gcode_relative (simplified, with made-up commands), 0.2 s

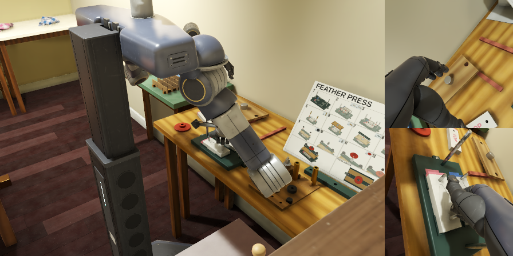R 306 -8 49, 0 0 -100, 64 77 0, 0, tips 54 100 77, 22 54 74, 5 53 78, -12 52 74, -29 48 69. L 479 221 238, 0 0 -100, -94 34 0, 96, tips 15 12 123, 21 -106 124, 4 -106 125, -13 -107 122, -28 -104 102. Base. Camera -395 -868 807, 48 72 -51, 82 -57 -3

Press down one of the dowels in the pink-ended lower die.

T1 G91 G1 X-0.5 Y-0.1 Z-4.6
